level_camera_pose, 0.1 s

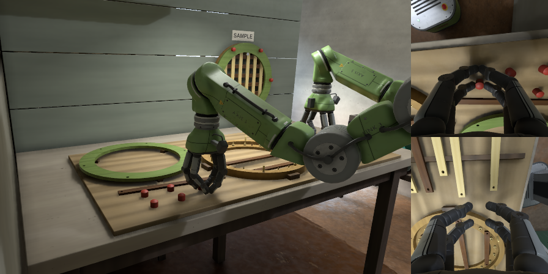R 381 260 1028, 0 100 0, 52 0 -85, 22, tips 18 -19 147, 18 19 146, -18 19 146, -18 -19 146. L 6 314 722, 0 100 0, -91 0 -42, 0, tips 19 4 147, 18 -8 146, -18 -14 147, -18 16 146. Base. Camera 350, 1 25 97, 100 -3 0
R595565507500600500552500415022t500500500i500500500m500500500r500500500 L502579431500600500409500458000t500500500i500500500m500500500r500500500 B500500500

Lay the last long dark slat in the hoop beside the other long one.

Ri500499500 L502579429500600500409500458000t500498498i500504498m500506498r500495498
